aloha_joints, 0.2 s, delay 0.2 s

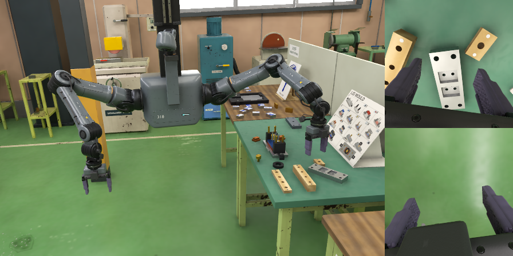R joints -36 127 8 125 -47 7 142, 363 -393 782, 0 0 -100, 0 -100 0, 94. L joints -31 125 7 79 -64 35 114, 454 615 916, 3 -1 -100, -25 97 -2, 76. Torso joints 267. Base. Camera 1716 -106 1574, -93 11 -36, 14 99 -4
[-0.540, 2.184, 0.115, 1.377, -1.124, 0.608, 1.983, 0.81, -0.627, 2.212, 0.133, 2.174, -0.814, 0.118, 2.473, 1.00, 0.267, 0.000, 0.000, 0.000]

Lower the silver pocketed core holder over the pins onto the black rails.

[-0.913, 2.319, 0.233, 1.001, -1.065, 0.789, 2.186, 0.81, -0.626, 2.210, 0.132, 2.174, -0.814, 0.118, 2.472, 1.00, 0.267, 0.000, 0.000, 0.000]
